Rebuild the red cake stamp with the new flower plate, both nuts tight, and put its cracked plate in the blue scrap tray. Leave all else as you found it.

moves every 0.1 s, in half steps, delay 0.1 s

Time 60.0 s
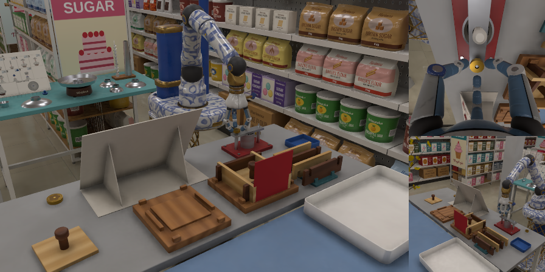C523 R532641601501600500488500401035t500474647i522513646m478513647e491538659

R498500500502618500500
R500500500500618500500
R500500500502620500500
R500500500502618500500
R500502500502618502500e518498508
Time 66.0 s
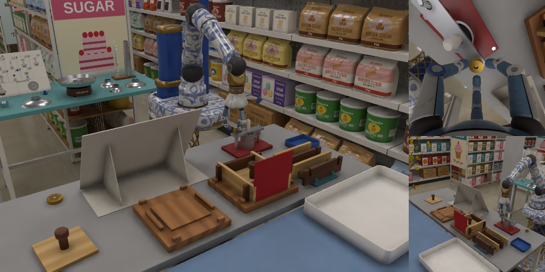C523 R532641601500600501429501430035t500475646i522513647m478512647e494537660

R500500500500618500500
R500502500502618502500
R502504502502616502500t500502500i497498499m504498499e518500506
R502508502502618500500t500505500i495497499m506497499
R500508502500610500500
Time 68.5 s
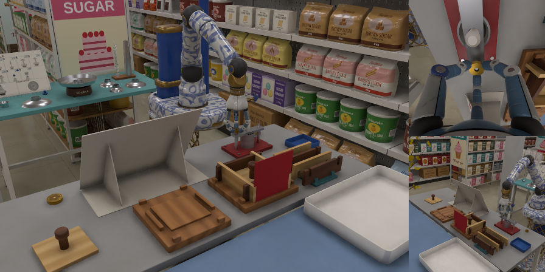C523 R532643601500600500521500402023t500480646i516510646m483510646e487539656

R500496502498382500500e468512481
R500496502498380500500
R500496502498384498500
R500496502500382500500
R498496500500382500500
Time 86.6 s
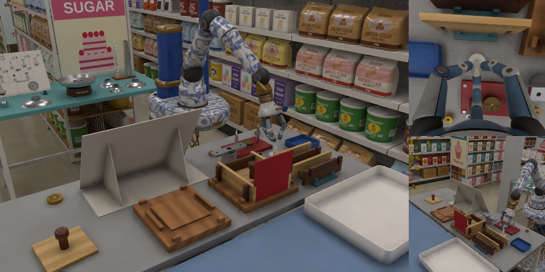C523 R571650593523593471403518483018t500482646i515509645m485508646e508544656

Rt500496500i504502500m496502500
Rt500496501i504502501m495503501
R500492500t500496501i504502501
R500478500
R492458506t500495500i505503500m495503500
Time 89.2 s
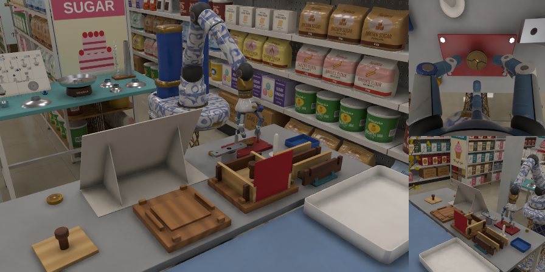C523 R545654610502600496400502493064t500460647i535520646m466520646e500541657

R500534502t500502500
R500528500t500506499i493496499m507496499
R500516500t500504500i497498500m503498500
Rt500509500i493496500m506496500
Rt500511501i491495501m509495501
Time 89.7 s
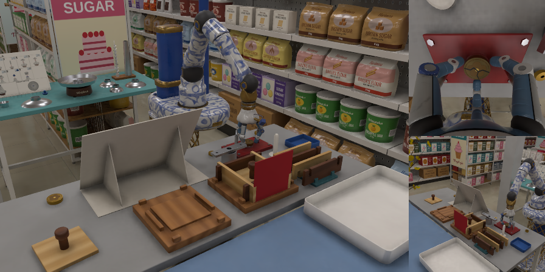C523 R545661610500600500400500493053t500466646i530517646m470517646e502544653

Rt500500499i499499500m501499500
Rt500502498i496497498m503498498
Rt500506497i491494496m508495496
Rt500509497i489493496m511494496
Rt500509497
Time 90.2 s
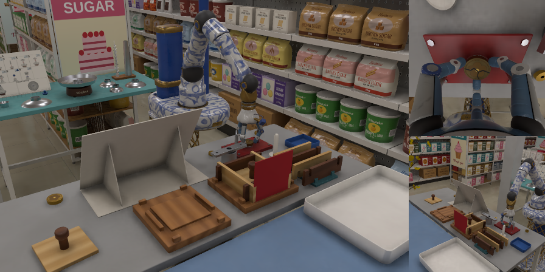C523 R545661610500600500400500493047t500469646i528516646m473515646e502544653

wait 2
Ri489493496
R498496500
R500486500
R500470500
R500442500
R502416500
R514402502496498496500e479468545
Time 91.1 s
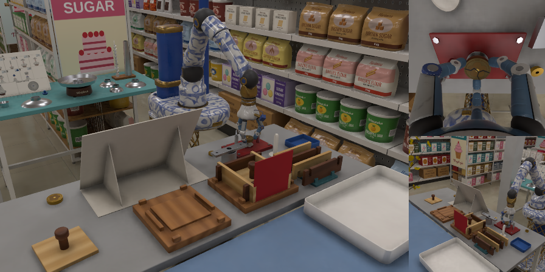C523 R545652610500600500400500493047t500469646i528516646m473515646e499539659

R532404507490498490500e481468552
R560422512478500481500e492468558
R588450518473502473500
R602472519471500469500
R608488519473500469500
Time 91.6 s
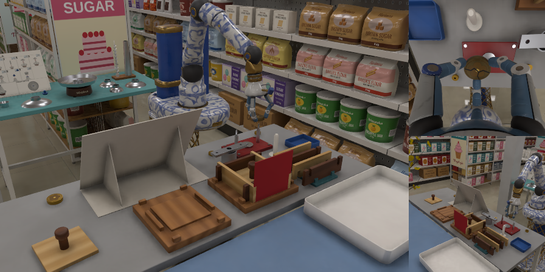C523 R561632612517597483402515492047t500469646i528516646m473515646e498532673

R608510519481500475500
R606530519488500482500
R600546517496498486500
R594556516500498490500
R580562512502500492500e576538484
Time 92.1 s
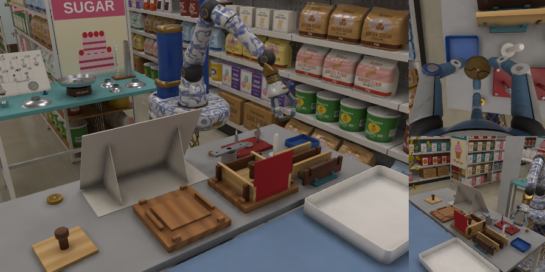C523 R592640617534590472406532488047t500469646i528516646m473516646e513538669

R564562510502500494500e572536496
R536550505e552528499
R512534500e530516501
R500518500e514508502
hold
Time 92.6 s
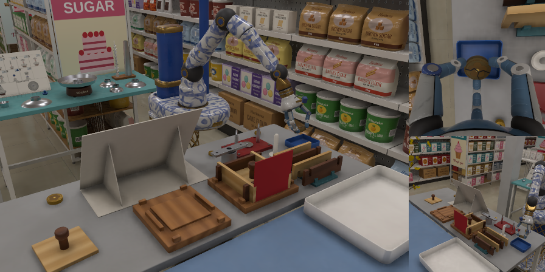C523 R601652618536589473407534488047t500469646i528516646m473516646e525544669

hold
hold
R504502496504500504500
R508506492510498512500
R516510486517498524500
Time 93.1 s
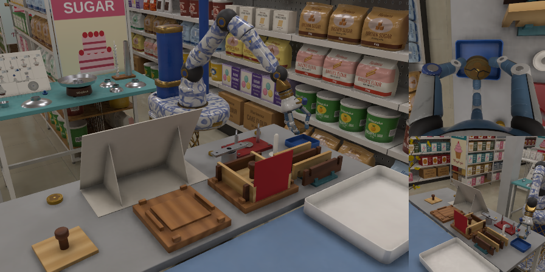C523 R602652618534591475406532489047t500469646i528516646m473516646e526546666

R523516481525498535500
R525520477531498539500
R523524477529498537500
R514532486519500525500
R506540496508500512500
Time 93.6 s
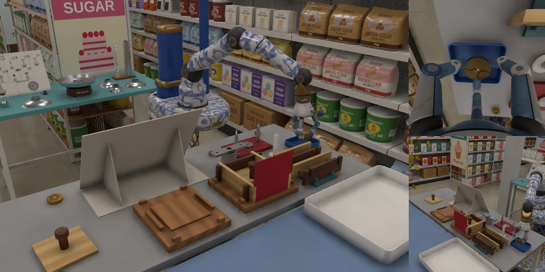C523 R606658613504600498400503492047t500469646i528516646m473515646e540569655

R502538498502500504500
R500530498t500505499i492494497m507496498
R500516500t500502499i497498499m503499499
R500500500t500499500i500501500m499500500
Rt500499500i501501500m499501500
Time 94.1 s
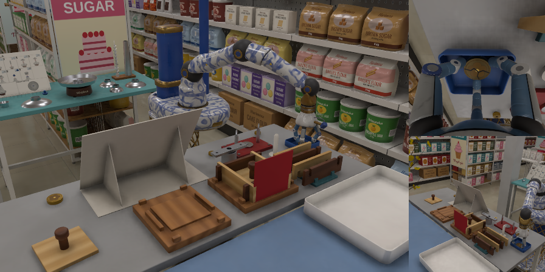C523 R607666613500600500400500492048t500468646i529516646m473516646e542574654

Rt500499500i501501500m498501500
Rt500499500i501500500
Ri501500500
R500498500
R500484500t500499500
R498464500t500498500m499501500
R492436500
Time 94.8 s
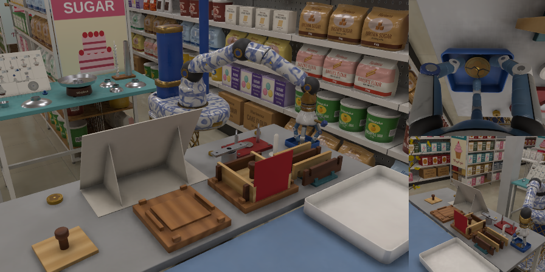C523 R607662613500600500400500492053t500466646i530517646m470517646e542572655

R480412497498502498500t500497500i502502500m497502500
R446416493492508496500t500494500i505503500m495503500
R412434488488514496500e425402524
R392454485486518494500e417406528
R382466481484520494500
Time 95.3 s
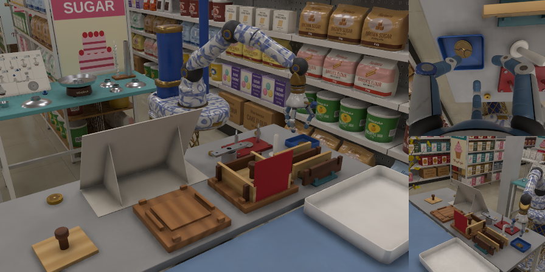C523 R590643610505599491400505501064t500459646i535520646m466520646e526550661

R380470481484520492500
R380472481484520492500
R378472481486520492500
R378474481486518492500
R378478481488518494500
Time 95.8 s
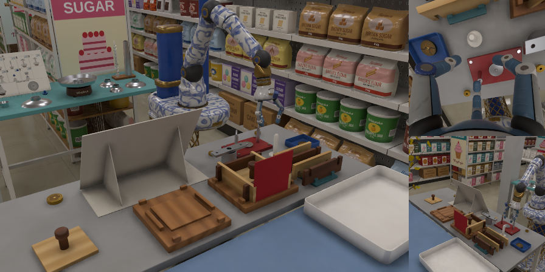C523 R554635604512596474403517519065t500459646i535520646m465520646e505533674

R380480481490520496500
R379484479490520496500
R381488479492520496500
R379492479492520498500
R379496479494520498500
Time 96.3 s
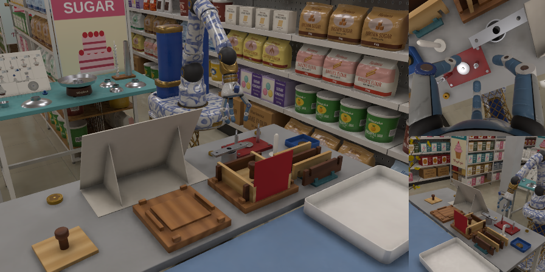C523 R524632599511593465409524533065t500459646i535520646m465520646e493527684

R379498479496520500500
R379502479496520502500
R379506479498522504500
R379510479498522504500
R381512479498520506500
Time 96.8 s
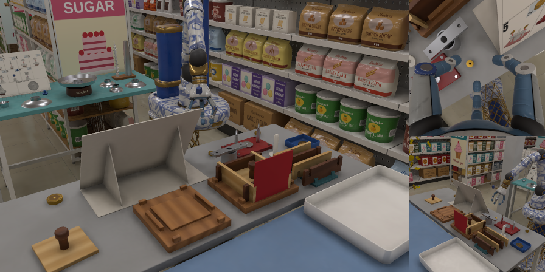C523 R490633593504592460417525550065t500459646i535520646m465520646e487527683

R381512479498520506500
R381512479498522506500e475510471
R383514479498522506500
R390520481498520506500
R406524484498516506500
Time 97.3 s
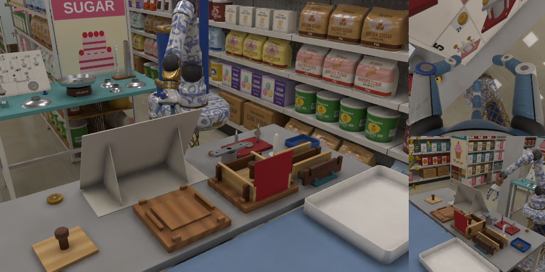C523 R456638587491591460427522565065t500459646i535520646m465520646e480530675

R440530488498510504500
R474530495
R496520500
hold
hold
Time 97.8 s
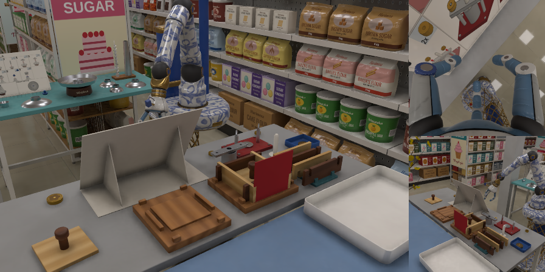C523 R450643586489591459429522567065t500459646i535520646m465520646e477532670

hold
hold
B501496500
B501489500
B502480500
B503472500
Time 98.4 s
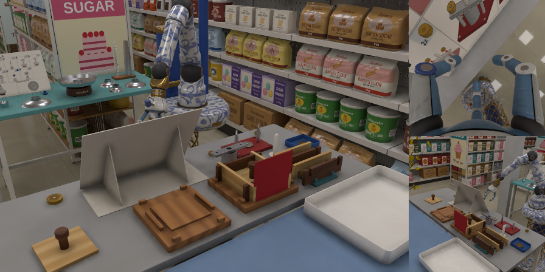C523 R448643584489591459429521567065t500459646i535520646m465520646e474532667

R498500498 B504465501
B505458501
B505453500
B506448500
B506445501
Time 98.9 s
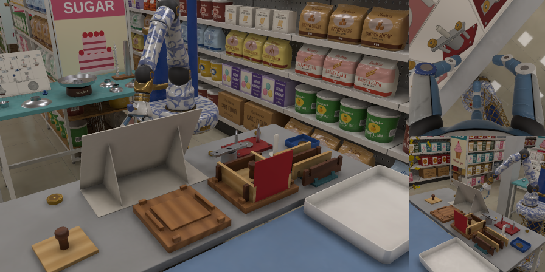C523 R431643570489591459429521567065t500459646i535520646m465520646e456532651

B506443501
B507442501
B507442501
B506444500
B506447500
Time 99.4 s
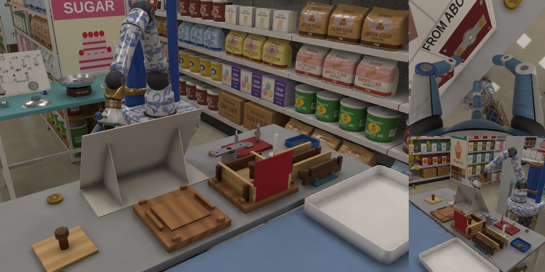C523 R408643549489591459429521567065t500459646i535520646m465520646e432532631

B505452501
B505457501
B504463500
B503470500
B502478500
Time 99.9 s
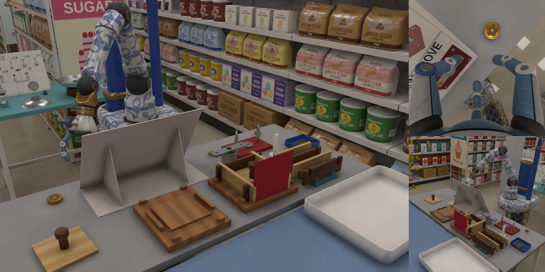C523 R390643534489591459429521567065t500459646i535520646m465520646e415532617

B502486500
hold
hold
hold
hold
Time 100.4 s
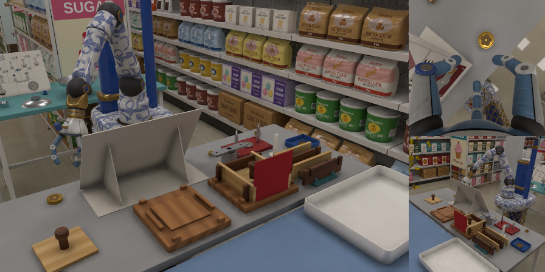C523 R386642531489591459429522567065t500459646i535520646m465520646e413532615

hold
hold
R496504494504498500500
R490510484510494498500
R483518468520490499500
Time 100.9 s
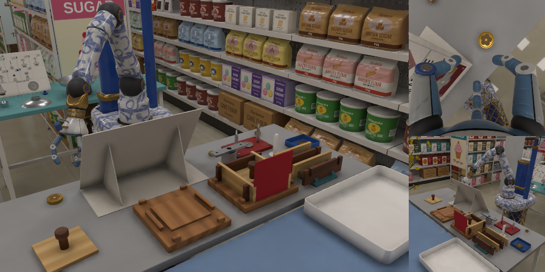C523 R386643530490591461428520566065t500459646i535520646m465520646e412534612

R473524451530486497500
R466534435538482493500
R460542429542478491500
R466550441536480493500
R477552457524486495500
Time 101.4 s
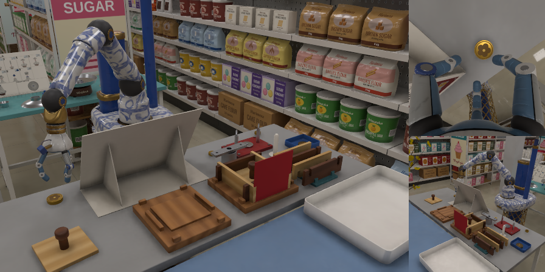C523 R377652516498600492418503558065t500459646i535520646m465520646e403555586

R489542478510494496500
R496530492502498500500
R500514500
hold
hold
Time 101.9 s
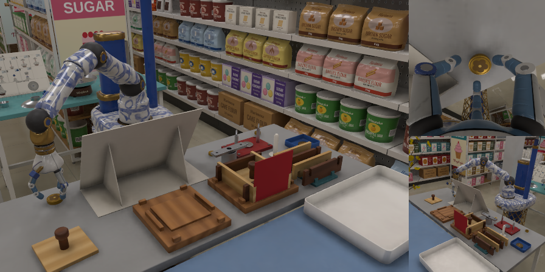C523 R375661512500600500416500554065t500459646i535520646m465520646e401563581

hold
hold
R494508506500502498500
R488516510t500502500i498499500m502499500
R490524508500502500500t500501500
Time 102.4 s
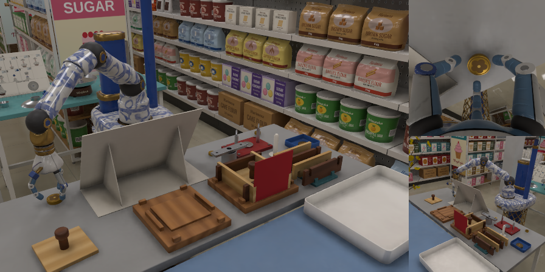C523 R374663513500600500416500555065t500460646i535520646m465520646e400563581

R498526502t500505499i493496499m506496499
R500518500t500503500i497498500m502498500
Rt500503500i496498500m504498500
Rt500500501i501501501m499501501
Rt500502500i497498500m503499500
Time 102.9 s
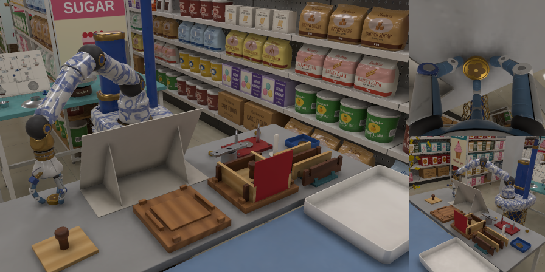C523 R374667513500600500417500555055t500464646i530518647m470518646e400565580

Rt500506499i492495498m507496498
Rt500504500i496498500m504498500
Rt500508501i497498501m499501501
Rt500501500i498499500m502498500
Rt500504498i492495497m508495497
Rt500507497i487492495m514492495
Rt500508497i488493495
Rm512494496
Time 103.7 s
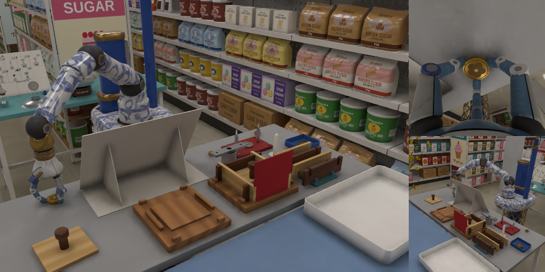C523 R374667513500600500417500555046t500468646i526515646m473516646e400565580

hold
Ri489495496
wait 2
R500484500
R502464502
R508432506
R520410515500498500500
R547420539500494500500e525432549
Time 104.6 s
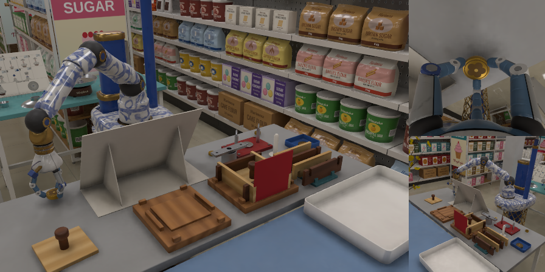C523 R375656514500600500417500555046t500468646i526515646m473516646e402558585

R576446562502490500500e534426561
R592466574502488500500
R596476577502488500500
R596480579502488500500
R596480581502488500500
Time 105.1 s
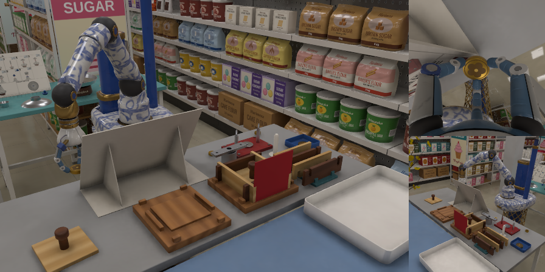C523 R399644534500600499411500546046t500468646i526515646m473516646e414539602

R598480581502488498500
R596482579502490498500
R596482579504488500500
R598482579504488500500
R602482575502488498500
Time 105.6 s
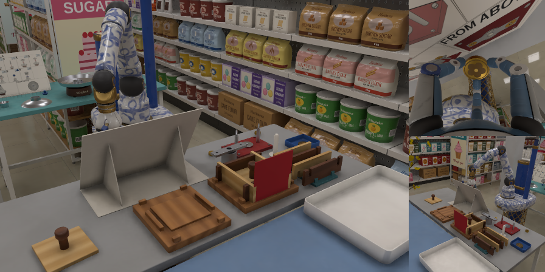C523 R422640553500600499407500537046t500468646i526515646m473516646e422529622

R602484571502488498500
R604486569502488500500
R604486565502488500500
R608488563502488498500
R610488563502488498500
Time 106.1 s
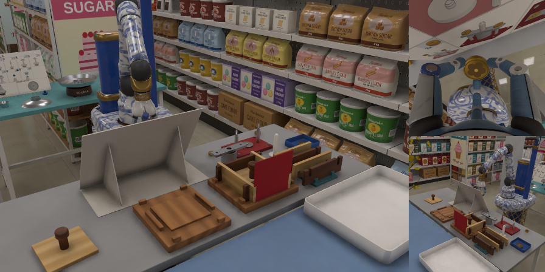C523 R454636573500600499403500525046t500468646i526515646m473516646e426526634

R609490557502488498500
R613490555502488498500
R613492553502488500500
R615492551502488498500
R617494547502488498500
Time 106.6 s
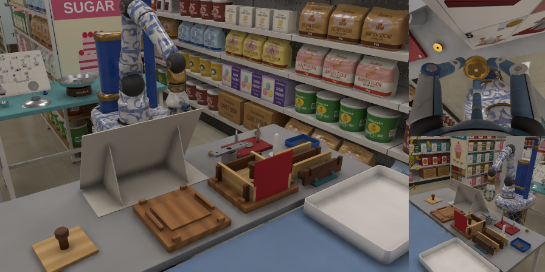C523 R481634587499600500401499515046t500468646i526515646m473516646e433527634

R619494543500488498500e545514465
R619496541500488498500
R619496541502488498500
R619496543502488498500
R619496541500488498500
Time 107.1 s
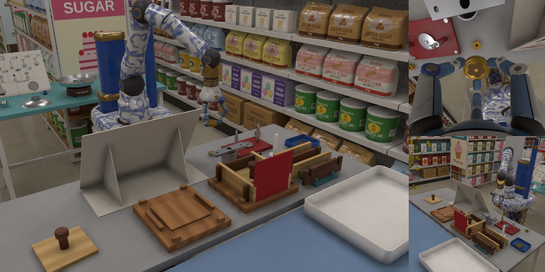C523 R513633599499600500400499504046t500468646i526515646m473516646e448533625

R617496539500488498500
R613500537500488498500
R589512530500492496500
R565526522500494496500
R538536511500496498500e538528503
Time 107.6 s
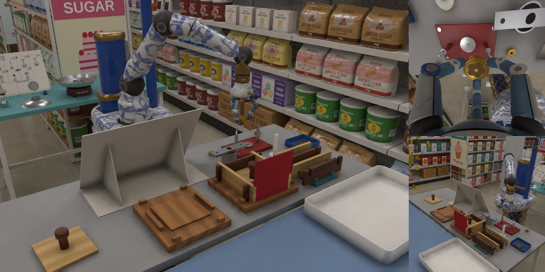C523 R542635609499600500400499494046t500468646i526515646m473516646e467544622

R520544505500498498500e530520509
R508548502e522512511
R502548498e520510511
R500548498e520512511
R498546500i488495496e518514506
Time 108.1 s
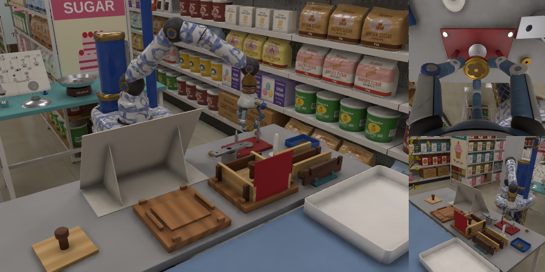C523 R545647610500600500400500493046t500468646i526515646m473516646e474549625

R498542500e516512506
R498534500e516510510
R500516500
hold
hold
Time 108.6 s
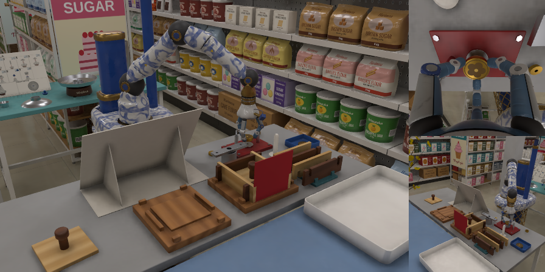C523 R545656610500600500400500493046t500468646i526515646m473516646e477551627

hold
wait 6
R500502500
R500504498
R500506496
R500508496
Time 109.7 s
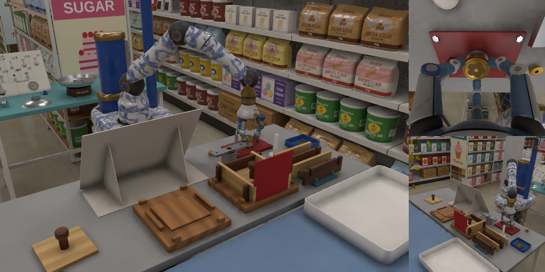C523 R545656609500600500400500493046t500468646i526515646m473516646e477551626

R500508498
R500508498
R498508500
R500508500
R500508500
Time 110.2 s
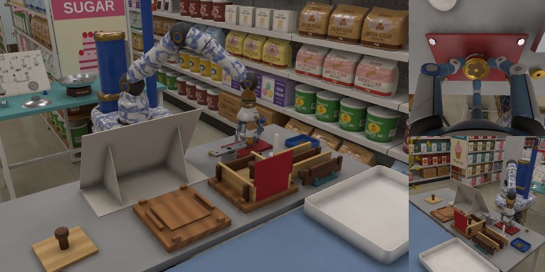C523 R545659609500600500400500493046t500468646i526515646m473516646e478553626

R500508500
R498506500
R498506500
hold
hold
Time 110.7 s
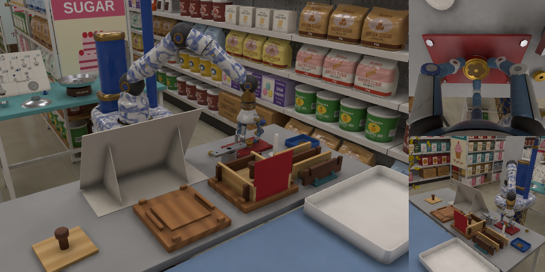C523 R545661609500600500400500493046t500468646i526515646m473516646e479553626

R500498500
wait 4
Rm512495496
R498500500t500504499i493497498m508497498
Rt500501500i499499500m501499500
Rt500499500i501500500m499500500
R500498500t500499500i501501500m499501500
Rt500498500i501501500m498501500
Rt500498500i502502500m498501500
Rt500496500i505503500m496502500
Ri505503500
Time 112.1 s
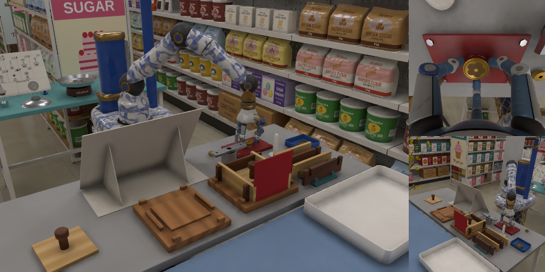C523 R545661609500600500400500493055t500464646i529517646m469517646e479553626

R500496500i504502500m497502500
R500484500
R504466496500498498500t500504500i496497500m504498500
R514444490496490492500t500510500i490494500m509495500
R531432481492478482500t500511500i490494500m510494500
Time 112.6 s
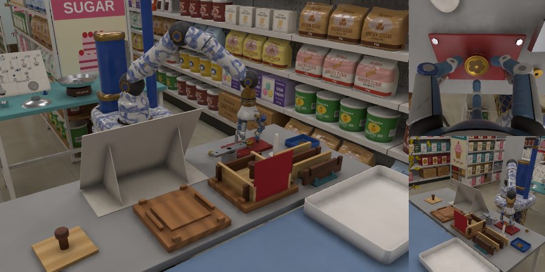C523 R546653608503600499401503490052t500466646i529516647m470517646e476550626

R551434467485462472500t500502500i499500500m501500500
R567442454477452465500t500504499i494497498m506497498
R575442450471448463500t500503500i497498500m503498500
R571448452469452465500
R559470460473460471500t500500501i501501501m500500501
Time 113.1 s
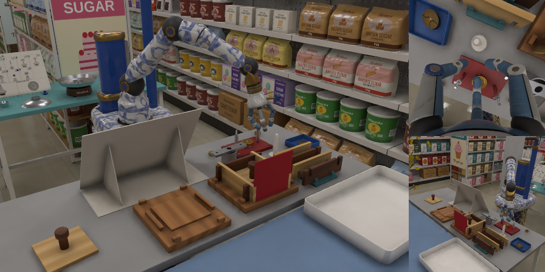C523 R565637597534593487418523447036t500474646i522512646m477513646e471546624

R543494471479472479500t500503499i495498498m504498498
R522516487488486490500t500501500i499500500m501500500
R506524498496496496500t500502499i497498499m502499499
Rt500505499i494496498m506497498
Rt500509497i489494495m511494495
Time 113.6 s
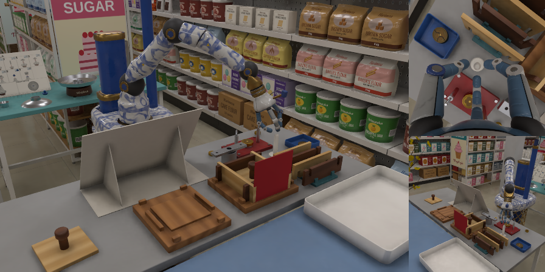C523 R571639593545588483428524435025t500478645i517510645m482511644e472548623

R500500500t500498501i503502501m498501501
Rt500496502m495503503
Rt500495502
hold
R500502498
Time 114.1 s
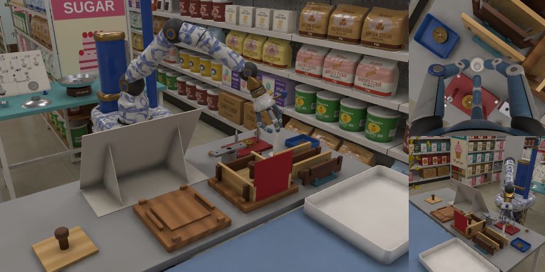C523 R571639593545588483428524435032t500476646i521512646m480512646e472548623

R504514496
R506526496500500498500
R502538498
R500542498t500504500i497498500m503498500
R500538500
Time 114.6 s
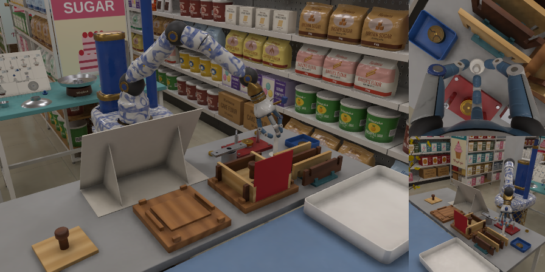C523 R572648592545588483428525435029t500478646i520512646m481511647e475551622

R498528500i497498500
R498512500t500503499i497498499m504497498
Rt500501500i500500501m501500500
Rt500501500i499499500m502499500
Rt500504499i495497498m505497498
Rt500503500i497498500m502499500
